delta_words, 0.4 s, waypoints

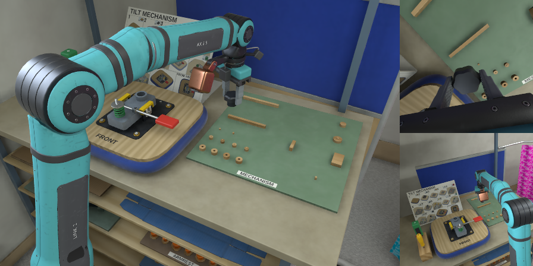R 96 608 944, 0 100 0, 60 0 -80, 51. Base. Camera 739, -1 63 78, 100 1 0

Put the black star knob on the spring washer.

R left 166 up 49 near 25 ccw 15 close 5 B500500500
